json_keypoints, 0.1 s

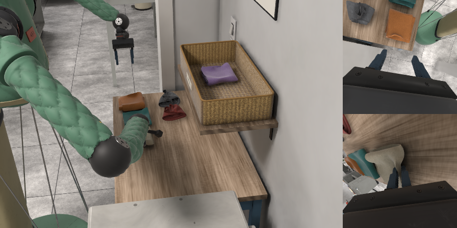R 511 -7 801, 0 58 -82, 1 -82 -58, 10. L 477 514 960, 1 -42 -91, -100 -1 0, 68. Base. Camera 495 -1550 1871, 9 85 -52, 99 -12 -3
{"right": {"points": [511.3, -76.6, 899.2, 510.8, 4.6, 809.7, 511.0, -19.5, 792.7]}, "left": {"points": [475.8, 564.4, 1068.9, 432.4, 513.2, 960.0, 520.9, 514.3, 960.2]}, "base": [0.0, 0.0, 0.000]}

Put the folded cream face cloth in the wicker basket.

{"right": {"points": [510.6, -75.7, 896.4, 509.9, 3.6, 805.5, 510.1, -17.1, 790.9]}, "base": [0.0, -0.1, 0.000]}
